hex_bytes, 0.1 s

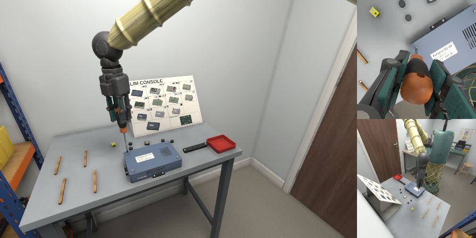R -209 257 544, 1 100 2, 92 0 -40, 31. Base. Camera 472, 0 44 90, 100 -1 0

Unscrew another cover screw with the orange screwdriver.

80B8098018127F1543CE9800800800
